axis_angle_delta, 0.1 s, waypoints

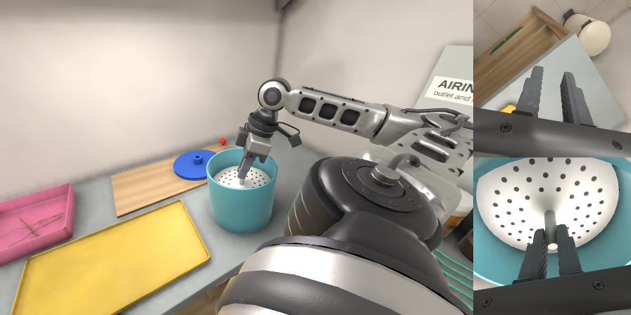R 260 -439 1001, 27 15 -95, -49 87 0, 13. L 410 273 1087, 24 5 -97, 95 19 24, 22. Base. Head -62 33. Camera 82 -78 1309, 40 -74 -55, -88 -47 0

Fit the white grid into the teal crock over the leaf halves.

right position: 0.0 0.0 0.0; rotation: 0.16 0.35 -0.92 0.4; gripper: 3.6
left position: 0.0 0.0 0.0; rotation: -0.78 0.62 -0.03 0.1
base: 0.0 0.0 0.0
head: 0.3 0.0
